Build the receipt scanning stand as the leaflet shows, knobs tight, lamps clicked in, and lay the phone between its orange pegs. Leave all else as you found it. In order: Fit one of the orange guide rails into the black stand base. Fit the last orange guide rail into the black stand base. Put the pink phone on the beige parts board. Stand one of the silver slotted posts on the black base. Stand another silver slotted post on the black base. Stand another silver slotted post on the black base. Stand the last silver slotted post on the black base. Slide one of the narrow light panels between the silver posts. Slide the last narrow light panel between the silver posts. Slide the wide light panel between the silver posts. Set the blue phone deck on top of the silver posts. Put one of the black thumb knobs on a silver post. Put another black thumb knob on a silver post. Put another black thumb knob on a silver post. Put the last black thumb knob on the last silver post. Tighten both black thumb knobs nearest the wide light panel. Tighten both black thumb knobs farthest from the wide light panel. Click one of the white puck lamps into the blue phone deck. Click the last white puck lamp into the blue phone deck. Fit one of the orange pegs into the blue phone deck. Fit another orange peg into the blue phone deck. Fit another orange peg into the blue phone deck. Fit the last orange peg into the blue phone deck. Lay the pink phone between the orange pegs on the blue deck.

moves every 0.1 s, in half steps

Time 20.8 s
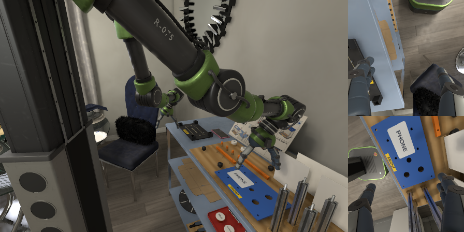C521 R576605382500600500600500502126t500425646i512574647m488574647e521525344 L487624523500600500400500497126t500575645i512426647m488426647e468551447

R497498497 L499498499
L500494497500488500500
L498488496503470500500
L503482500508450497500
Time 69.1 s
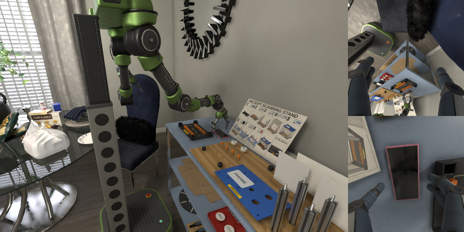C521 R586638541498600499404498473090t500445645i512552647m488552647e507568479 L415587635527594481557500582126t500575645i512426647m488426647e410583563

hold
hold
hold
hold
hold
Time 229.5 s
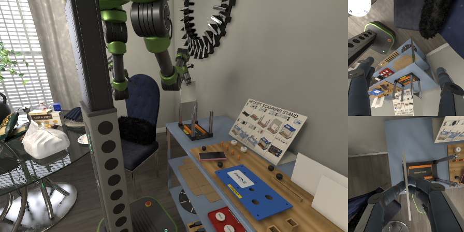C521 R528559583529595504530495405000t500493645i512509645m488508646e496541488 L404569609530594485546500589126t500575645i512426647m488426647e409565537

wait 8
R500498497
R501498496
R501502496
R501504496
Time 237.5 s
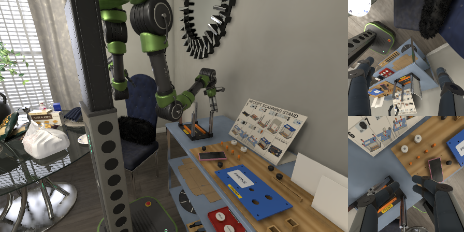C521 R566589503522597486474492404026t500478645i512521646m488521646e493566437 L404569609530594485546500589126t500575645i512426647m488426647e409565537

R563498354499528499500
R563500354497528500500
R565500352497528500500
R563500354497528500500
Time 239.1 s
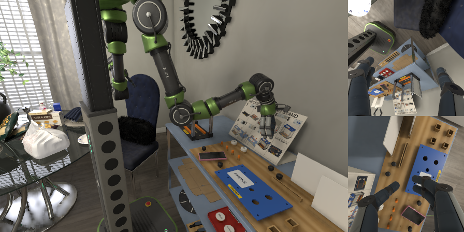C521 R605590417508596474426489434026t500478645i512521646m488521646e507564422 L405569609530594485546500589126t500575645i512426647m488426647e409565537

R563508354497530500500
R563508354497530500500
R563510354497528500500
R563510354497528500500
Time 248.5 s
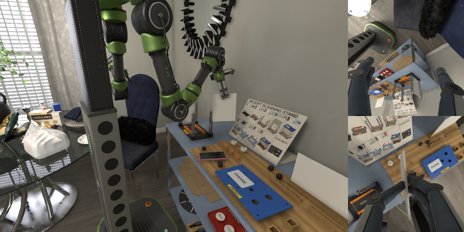C521 R568560482529594483488486402000t500492645i512507646m488506646e499565437 L404569609529594485546500589126t500575645i512426647m488426647e409565537

R433454627503466500500
R433454627503466500500
R433456627503466500500
R433456624500466500500
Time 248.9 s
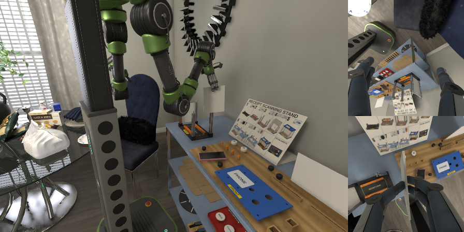C521 R558553502532594489506487401000t500492645i512507646m488506646e502562447 L404569609529594485546500589126t500575645i512426647m488426647e409565537

R433456621500466500500
R440460611500470500500
R448466594503474500500
R463486569503480500500
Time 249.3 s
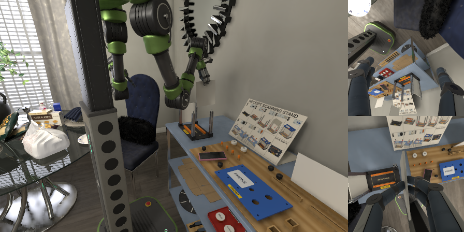C521 R549547519534594494522486403000t500492645i512507646m488506646e503558458 L404569609529594485546500589126t500575645i512426647m488426647e409565537

R474504542
R487518520
R495522506
R499522499
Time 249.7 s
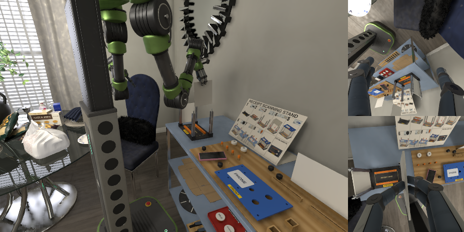C521 R547549523534594496525487404000t500492645i512507646m488506646e502558459 L404569609530594485546500589126t500575645i512426647m488426647e409565537

R500520497
R500518497500498500500
R500516497
R500512497
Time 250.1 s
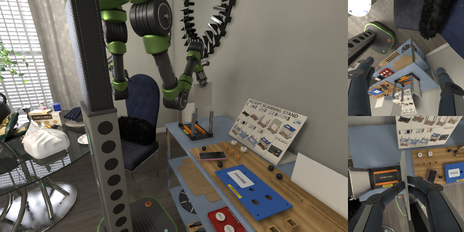C521 R547553524534594496526487404000t500492645i512507646m488506646e501559458 L404569609530594485546500589126t500575645i512426647m488426647e409565537

R498508496
R498504496
hold
hold
Rm500476486
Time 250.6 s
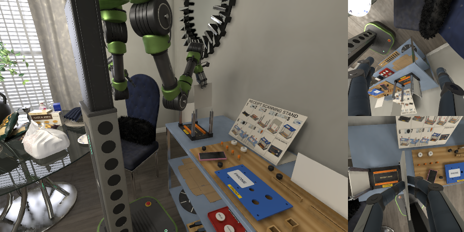C521 R547554523534594496526487404000t500492645i512507646m488506646e500560457 L404569609530594485546500589126t500575645i512426647m488426647e409565537

hold
hold
hold
hold
hold
Rt500521489
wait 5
R500500494
hold
hold
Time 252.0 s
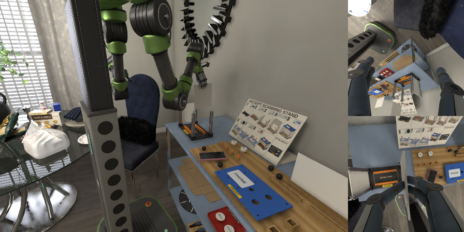C521 R547554523534594496526487404000t500492645i512507646m488506646e500560457 L404569609530594485546500589126t500575645i512426647m488426647e409565537

hold
hold
R500502494499496501500
R498504493499492501500
R498508493499492501500
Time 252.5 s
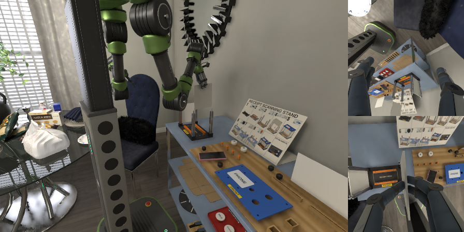C521 R547554523533594496529486405000t500492645i512507646m488506646e500560456 L404569609530594485546500589126t500575645i512426647m488426647e409565537

R498510493
R498514496
R498518496
R500520497
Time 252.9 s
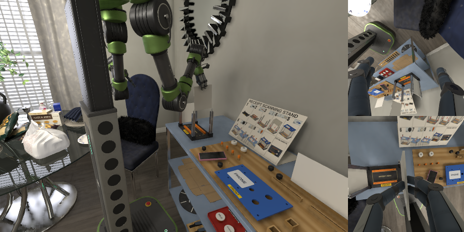C521 R547557523533594497530486406000t500492645i512507646m488506646e500560455 L404569609530594485546500589126t500575645i512426647m488426647e409565537

R500520497
R500514497
R500510497
hold
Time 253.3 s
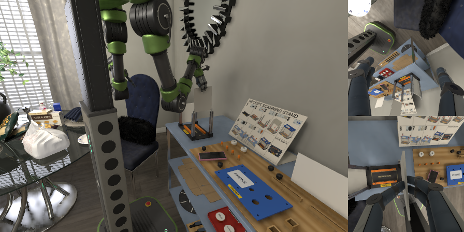C521 R547559523533594497530486406000t500492645i512507646m488506646e499561454 L404569609530594485546500589126t500575645i512426647m488426647e409565537

hold
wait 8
R498500496
R498502496
R498506496i500482490m500476485
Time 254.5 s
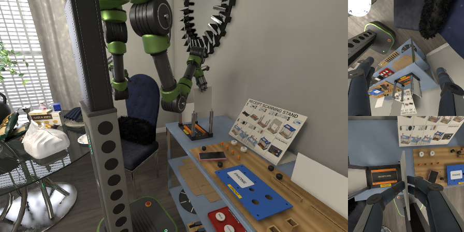C521 R547560523533594497530486406000t500491645i512507646m488506646e499561453 L404569609530594485546500589126t500575645i512426647m488426647e409565537

R498508496
R498510496
R497508497
R496506496
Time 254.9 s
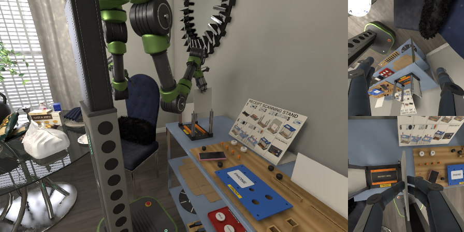C521 R547561523533594497530486406000t500491645i512507646m488505646e498562452 L404569609530594485546500589126t500575645i512426647m488426647e409565537

R496504496
R497506497
R498506496
R500508497
